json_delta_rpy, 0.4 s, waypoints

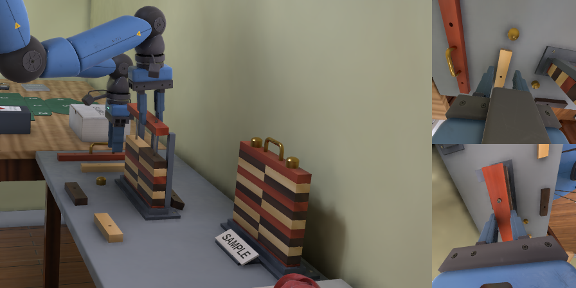R 526 -39 216, 10 6 -99, -100 -1 -10, 29. L 515 251 74, 0 0 -100, -2 -100 0, 44. Base. Camera 85 -1489 520, 38 90 -23, 93 -37 9

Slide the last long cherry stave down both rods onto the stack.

{"right": {"position": {"x": 0.7, "y": 0.3, "z": -4.1}, "rotation": {"roll": -1.2, "pitch": 0.3, "yaw": 0.0}, "grip": 0.00}, "left": {"position": {"x": 0.0, "y": -0.3, "z": 0.1}}, "base": {"forward": 0.2, "left": 0.0, "turn_left": 0.0}}
